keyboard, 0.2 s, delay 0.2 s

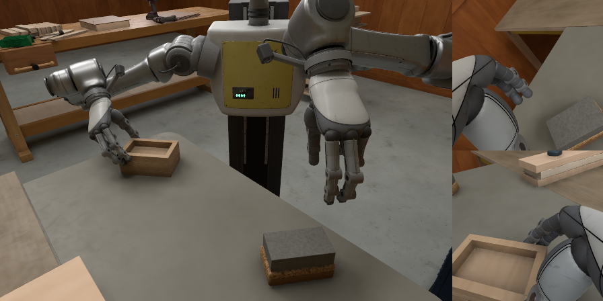R -252 402 689, 61 79 -10, -16 0 -99, 79, tips 11 3 134, 26 99 136, 8 99 135, -11 46 60. L 138 281 388, 0 100 -1, -14 1 99, 77, tips 11 -4 134, 26 -98 136, 7 -98 135, -11 -43 71. Camera 455, -2 52 86, 100 3 0

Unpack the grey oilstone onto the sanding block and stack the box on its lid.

R> f1 thumb 1 -17 1 index 0 9 0 middle 0 9 1 L> z18 thumb -1 7 0 index 0 -7 0 middle 0 -7 0
